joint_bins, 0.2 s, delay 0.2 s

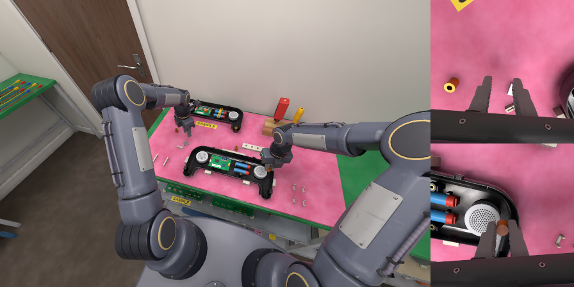R joints -11 40 5 104 -32 47 22, 449 -107 79, -1 0 -100, 31 -95 0, 16. L joints 13 44 1 79 -25 55 -35, 548 327 65, 0 0 -100, -59 -80 1, 29. Torso joints 529. Base. Camera 45 22 715, 58 17 -80, 29 -96 0

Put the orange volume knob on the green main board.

112 142 134 115 130 134 134 20 134 136 123 108 134 134 137 67 128 128 128 128
